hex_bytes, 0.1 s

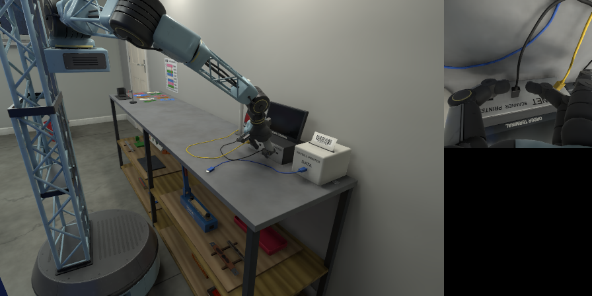R 182 437 1029, 19 90 40, -58 -23 78, 28, tips 0 -27 158, 30 121 161, 0 24 160, -30 125 157. Camera 480, 1 38 92, 100 -2 0

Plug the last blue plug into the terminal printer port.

84182874982B7E7862D22800800800800800800800800800800800800
